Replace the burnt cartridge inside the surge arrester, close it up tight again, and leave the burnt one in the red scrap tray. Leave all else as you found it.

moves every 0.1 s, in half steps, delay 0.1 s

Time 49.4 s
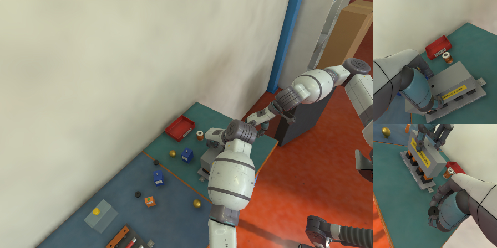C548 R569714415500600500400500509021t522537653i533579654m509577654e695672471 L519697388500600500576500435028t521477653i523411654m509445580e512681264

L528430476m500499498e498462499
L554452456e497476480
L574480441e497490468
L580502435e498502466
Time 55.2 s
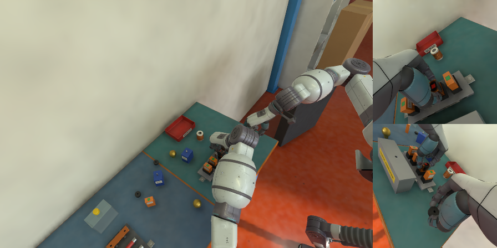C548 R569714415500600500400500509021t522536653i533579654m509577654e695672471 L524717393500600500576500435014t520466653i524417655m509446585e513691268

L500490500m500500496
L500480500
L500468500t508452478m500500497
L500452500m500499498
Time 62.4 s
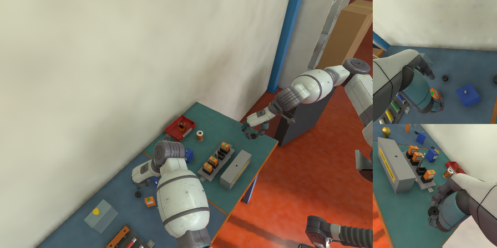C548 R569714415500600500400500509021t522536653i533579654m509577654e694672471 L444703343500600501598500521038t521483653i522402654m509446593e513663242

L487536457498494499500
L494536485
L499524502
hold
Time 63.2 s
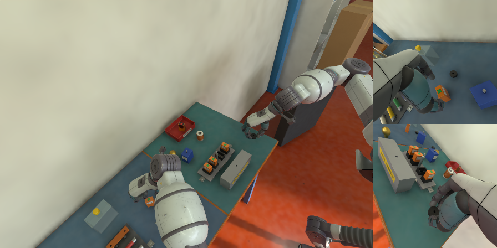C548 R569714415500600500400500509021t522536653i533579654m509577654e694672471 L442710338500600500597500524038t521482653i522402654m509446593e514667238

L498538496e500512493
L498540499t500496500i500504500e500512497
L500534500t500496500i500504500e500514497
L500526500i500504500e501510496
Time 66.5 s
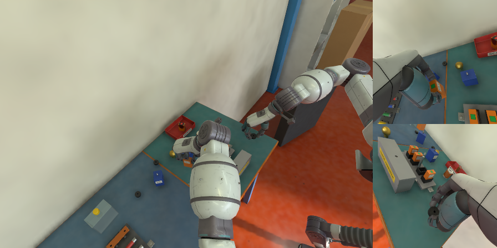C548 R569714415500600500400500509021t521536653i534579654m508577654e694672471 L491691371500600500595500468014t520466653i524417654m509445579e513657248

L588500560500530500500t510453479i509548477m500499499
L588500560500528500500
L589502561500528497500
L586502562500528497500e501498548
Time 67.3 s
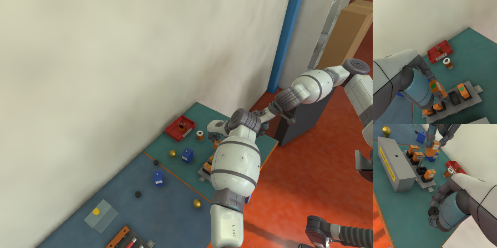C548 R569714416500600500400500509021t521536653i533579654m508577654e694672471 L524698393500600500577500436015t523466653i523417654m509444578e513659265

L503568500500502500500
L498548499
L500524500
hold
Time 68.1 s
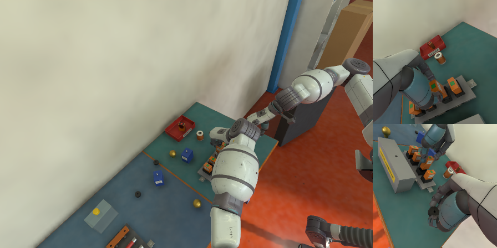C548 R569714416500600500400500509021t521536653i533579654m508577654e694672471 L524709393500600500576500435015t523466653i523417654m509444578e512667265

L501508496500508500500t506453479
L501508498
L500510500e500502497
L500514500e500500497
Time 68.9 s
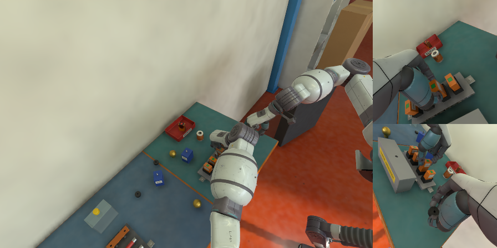C548 R569714415500600500400500509021t521536653i533579654m508577654e694672471 L525714393500600501573501432015t523466653i523417654m509444578e512669263

L500544500
L498544499
L498534499
Lt505453478i510547477
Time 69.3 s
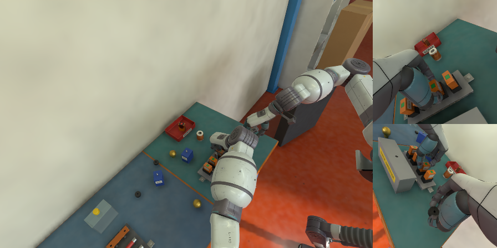C548 R569714415500600500400500509021t521536653i533579654m508577654e694672471 L525717393500600501573501432014t523465653i523417654m509444578e512672263

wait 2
L498518499
L498510499
L497502500e500492497
L498496499
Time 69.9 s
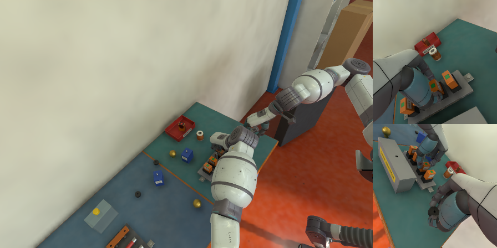C548 R569714415500600500400500509021t521536653i533579654m508577654e694672471 L525717393500600500573500432014t523465652i523416654m509444578e512671263

L498496499
L498496499
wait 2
Lt502475492i504526492
L498494499t500499500i500501500
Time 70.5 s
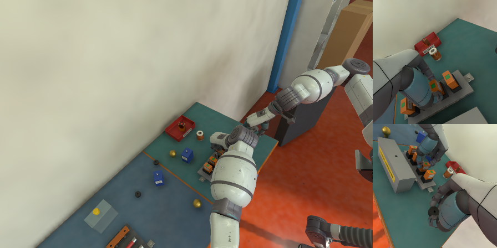C548 R569714416500600500400500509021t521536653i533579654m508577654e694672471 L525717393500600500573500432015t523466653i523416654m509444578e512670263

Lt500501500i500499500
hold
Lt500499499i500500499
L500496500t500500499i500499500
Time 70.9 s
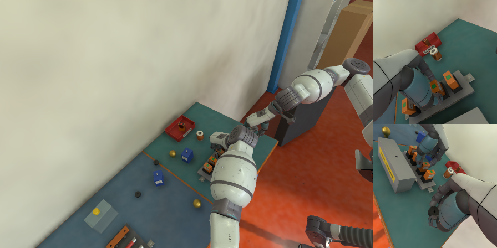C548 R569714415500600500400500509021t521536653i533579654m508577654e694672471 L524716393500600500573500432019t523468653i522414655m509444578e512670263

L500480500t500504500i499496500m500500501
L503460500t499510500i499491500m500501506
L511440489t499513501i499489500m500500507
L522432471500498500500t499512501i499489500m500500507e502460481
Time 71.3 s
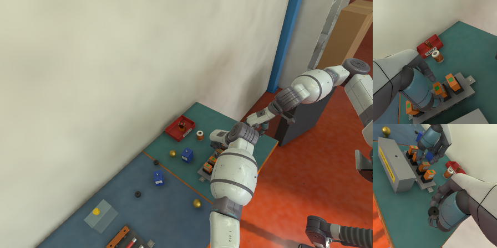C548 R569714416500600500400500509021t521536653i533579654m508577654e694672471 L525709392500600500573500432031t522477653i521405654m509445583e512667263

L539450447t500510500i500489500m500500507e502464464
L553478425500496500500t500508500i500491500m500501506e502480448
L558496418i500495500m500501505e502496446
L553502425498496499500i500499500e502494451
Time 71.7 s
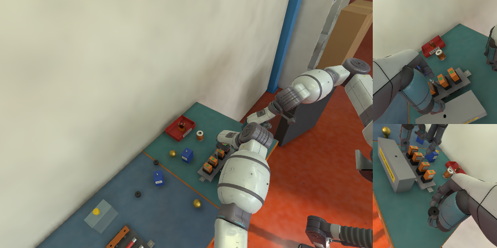C548 R569714415500600500400500509021t521536653i533579654m508577654e694672471 L535702378499600501575501434047t522487653i521394655m509445591e513662253

L538512448i500501500m500500502
L521520473498498499500
L509518492
hold
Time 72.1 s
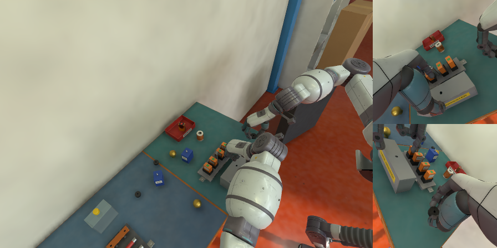C548 R569714416500600500400500509021t521536653i533579654m508577654e694672471 L540705371500600501576501435048t521489653i521395655m509446593e513663248

hold
hold
L501514498t500498500i500502500
L502528497500502500500t500495500i500505500
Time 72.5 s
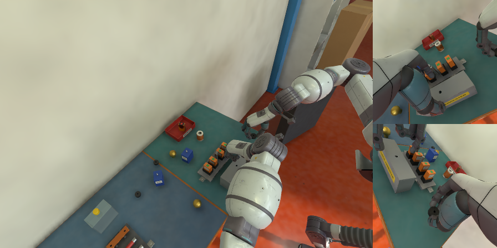C548 R569714415500600500400500509021t521536653i533579654m508577654e694672471 L540706371500600500576500435047t521488653i521395655m509445593e513663248

L502542497t500495500i500505500
L501544498t500495500i500505500
L501540498t500496500i500505500
L501530498t500496500i500505500
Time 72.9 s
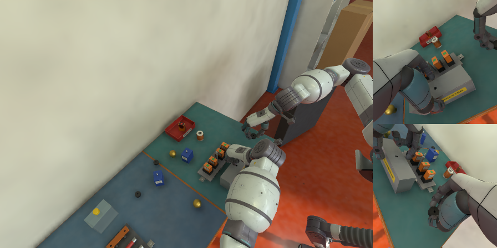C548 R569714415500600500400500509021t521536653i533579654m508577654e694672471 L541714371500600500575500434038t521483653i521402655m509445593e512669248

L500516500t500496500i500505500e500504497
L500506500t500496500i501505500
Lt500496500i501505500
Lt500496500i500501500
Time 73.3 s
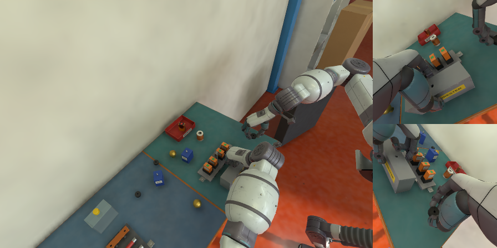C548 R569714416500600500400500509021t521536653i533579654m508577654e694672471 L541716371500600500575500434031t521478653i522407655m509445593e512669247

Lt500501500
Lt501493499i501508499m500500498
Lt501484497i502518497m500501496
Lt501477495i503524495
Li503522495m500500496
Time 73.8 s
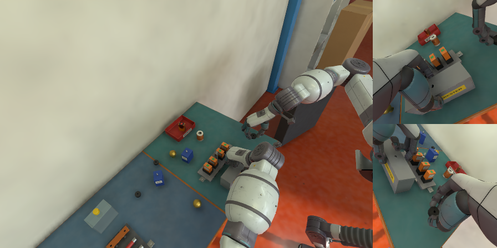C548 R569714416500600500400500509021t521536653i533579654m508577654e694672471 L541716371500600500575500434028t521476653i522410654m509446590e512669247

Lt502476495i504523495m500500496
L500496500m500500496
L500480500m500500496
L499460502
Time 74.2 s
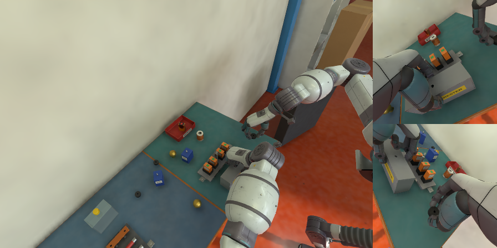C548 R569714416500600500400500509021t521536653i533579654m508577654e694672471 L541715371500600500575500434027t521476653i523410655m509446585e512669247

L499432502m500500496e504460505
L499410502e505446504
L492398507m500500497e505444506
L481404515m500499498e506450512
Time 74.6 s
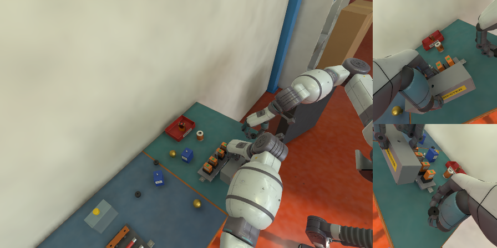C548 R569714415500600500400500509021t521536653i533579654m508577654e694672471 L540698371500600500575500434027t521476653i523410655m509446581e513659248

L455434536e503470522
L433466554e502484534
L422494561
L426498559500498500500
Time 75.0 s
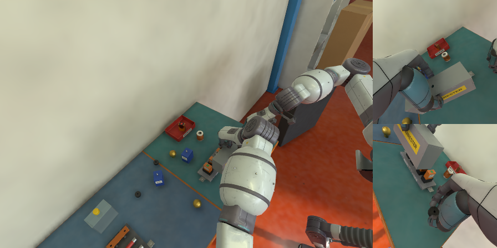C548 R569714416500600500400500509021t521536653i533579654m508577654e694672471 L528689381501600500575499434028t521476653i523410655m509445580e513655254

L444504543
L465502529
L482502514
hold
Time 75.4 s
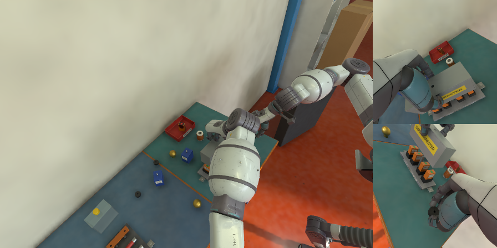C548 R569714416500600500400500509021t521536653i533579654m508577654e694672471 L520689388501600499576499435028t521476653i523410655m509445579e513657259

hold
hold
L500516500502498501500t504476495i502523494m500499499e499502494
L502534501502496501500
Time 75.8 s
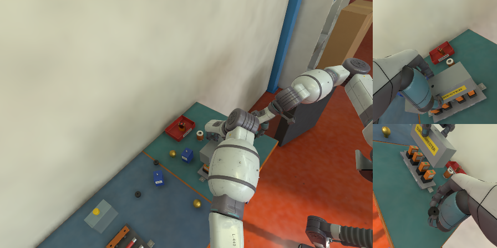C548 R569714416500600500400500509021t521536653i533579654m508577654e694672471 L520691388500600500576500435028t522476653i523410655m509445579e513657259

L502550501500496500500
L500558503500496500500
L499560502
L500554500500500500500e498522496
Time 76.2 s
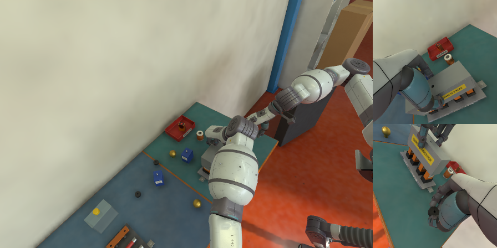C548 R569714416500600500400500509021t521536653i533579654m508577654e694672471 L520702388500600500578500437029t523476653i522410654m509444579e512663259

L501540498
L501530498
L500526500
L500528500t501476495
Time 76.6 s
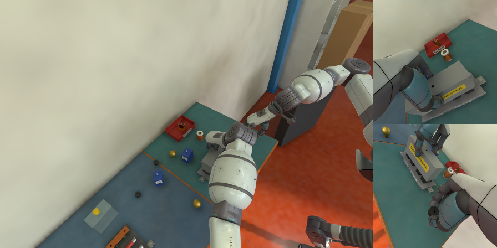C548 R569714415500600500400500509021t521536653i533579654m508577654e694672471 L520708388500600501578501437028t523476653i522410654m509444579e512666259

L498536499
L498542499
L497536500
hold
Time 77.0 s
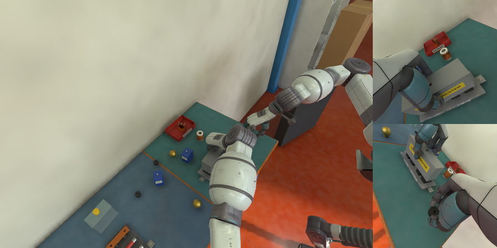C548 R569714415500600500400500509021t521536653i533579654m508577654e694672471 L520711388500600501578501437028t523476653i522410654m509444579e512668258

hold
hold
L498504499
L498488499
L500466500e502474501
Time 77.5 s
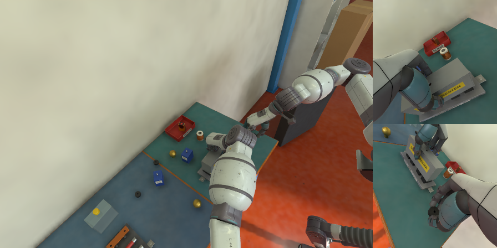C548 R569714415500600500400500509021t521536653i533579654m508577654e694672471 L520711388500600500578500437029t523476653i522410654m509444579e512668259

L501444498
L503422500
L501414498
L500426500e505460506
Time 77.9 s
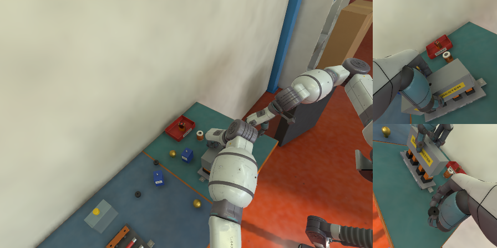C548 R569714415500600500400500509021t521536653i533579654m508577654e694672471 L520699388500600500578500437029t523476653i522410654m509444579e513660259

L500448500e505468506
L500474500e503480502
Le502492501
L500502500
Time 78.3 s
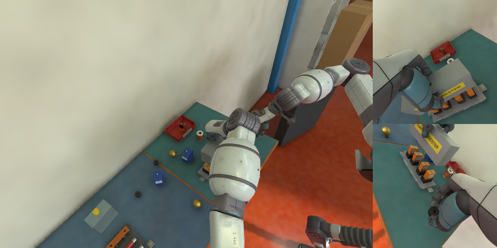C548 R569714416500600500400500509021t521536653i533579654m508577654e694672471 L520689388500600500578500437029t523476653i522410654m509444579e513656260

hold
L500504500
L500518500500502500500
L499536502500504500500
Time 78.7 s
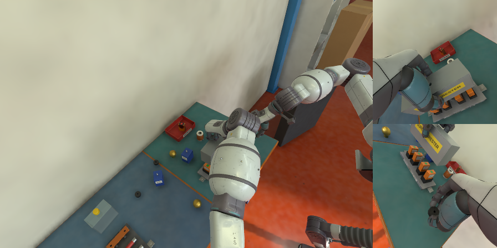C548 R569714416500600500400500509021t521536653i533579654m508577654e694672471 L520690388500600500578500437029t523476653i522410654m509444579e513657260

L497556500500506500500
L497564500500506500500e496532492
L497568500e496534492
L500562500e496534495
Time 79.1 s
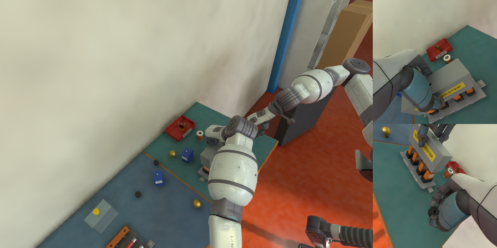C548 R569714415500600500400500509021t521536653i533579654m508577654e694672471 L519702388500600500575500434029t523476653i522410654m509444579e512664258

L501550498e498528496
L501536498e500516497
L500526500
L500528500
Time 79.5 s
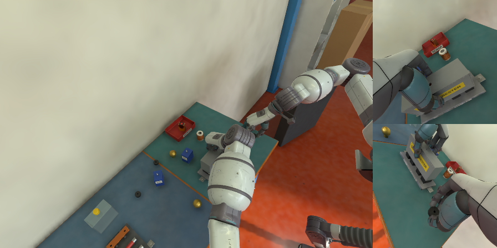C548 R569714416500600500400500509021t521536653i533579654m508577654e694671471 L519711388500600500575500434028t522476653i522410654m509444579e512668258

L500536500
L500536500
hold
L500510500
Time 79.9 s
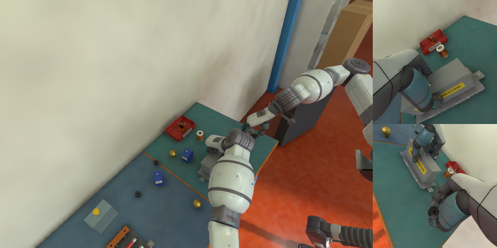C548 R569714415500600500400500509021t521536653i533579654m508577654e694672471 L519716388500600501575500434029t522476653i522410654m509444579e512671257

hold
hold
L497504500
L497498500
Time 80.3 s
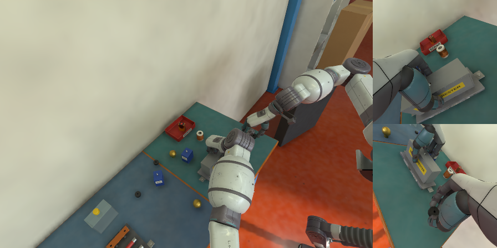C548 R569714415500600500400500509021t521536653i533579654m508577654e694672471 L520716388500600501575500434029t522476653i522410654m509444579e512671258

L496500502
L496502502
Rt501521494i498487496m500492497 L496502499
L497502498
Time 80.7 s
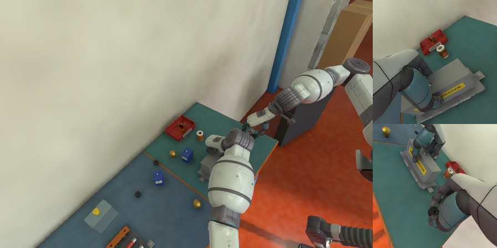C548 R569714415500600500400500509021t521536653i533579654m508577654e694672471 L519715388500600500575500434029t522477653i522411654m509444579e512671257

L498502496
L501502496
L504502498
L504500501
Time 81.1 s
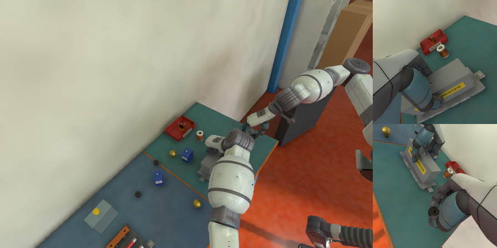C548 R569714416500600500400500509021t521536653i533579654m509577655e694672471 L519716388500600500575500434029t523477653i522411654m509444579e512671257

L504498505
L501498506
L499498504
L498498503
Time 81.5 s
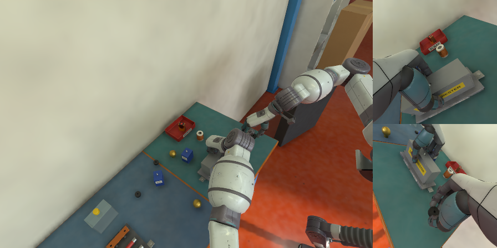C548 R569714415500600500400500509021t521536653i533579654m509577655e694672471 L520716388500600500575500434029t522477653i522411654m509444579e512671258

L496498502
L494498501
L496502499
L500506497
hold
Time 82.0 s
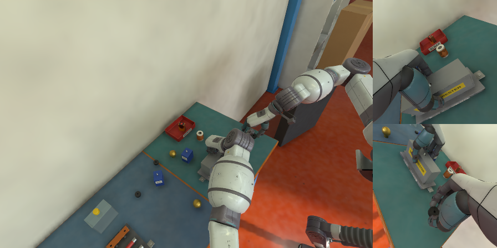C548 R569714416500600500400500509021t521536653i533579654m509577655e694672471 L519716388500600500575500434029t523477653i522411654m509444579e512672258

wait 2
Lt501487498i502511498
L499500502t501500500i500501500
Lt500501500i500499500
L500500500
Lt499500500i500499500e500492500
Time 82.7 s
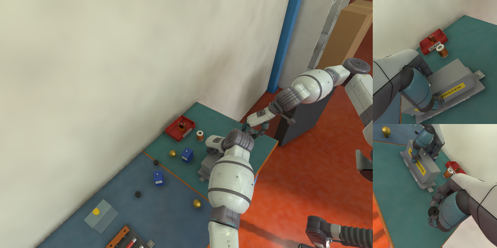C548 R569714416500600500400500509021t521536653i533579654m509577655e694672471 L519716388500600500575500434032t523479653i522409654m509444579e512672258

L500496500i500499500
L500480500t500504500i500495500m500500501
R500496500 L498458499t500508499i500490500m500501506
R497482498t503520494 L498430496t499510499i499488500m500500507
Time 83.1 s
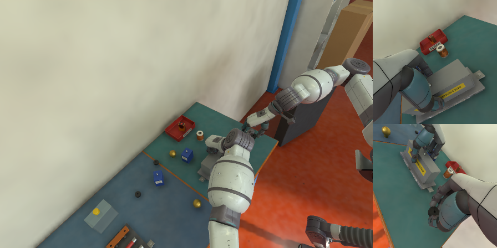C548 R569714416500600500400500509021t521536653i533579654m509577655e694672471 L519714388500600500575500434036t522481653i522406654m509444579e512669258

R491462495 L493412490t499506500m500500507e503454490
R485438491 L477420462m500500507e504458462
R478428486500498500500 L459444433m500501506e505472431
R457434474500492500500 L448466414m500501505
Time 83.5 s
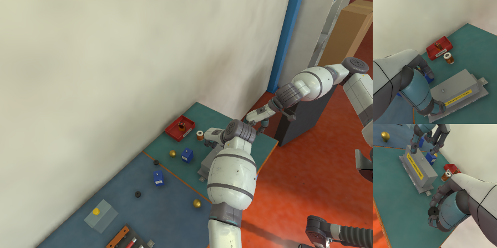C548 R567705414500600500400500508021t521536653i533579654m509577655e689669471 L516698383500600500575500434048t521489653i521396654m509445589e513661250

R432450463500484500500t502521494 L442476408
R417476456501478498500 L441488406e512510406
R407492454500476500500e391488497 L441486409e517502409
R405502452500474500500e393488491 L444484409e520502412
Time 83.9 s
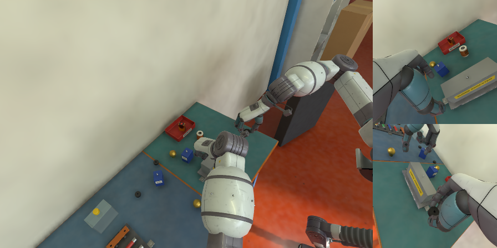C548 R553696407501600500400501496021t521536653i533579654m509577655e668665472 L504693364500600500575500434048t521489653i521396654m509446592e515662231

R407500451499474502500 L445482407e523504414
R408502449499474502500 L444486406e525508418
R408502449500476503500 L442486408e527508422
R411504454500476503500 L444484412e528506428
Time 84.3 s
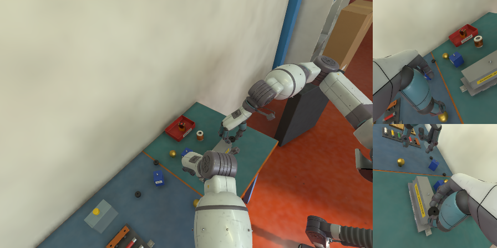C548 R533696397501600500403501478021t521536653i533579654m509577655e647664468 L493690345500600500575500434048t521489653i521396654m509446592e521664213

R425508460499478502500 L450486418e527504435
R451516475499486502500 L462488438
R479524489 L476492459
R496520499 L491498483
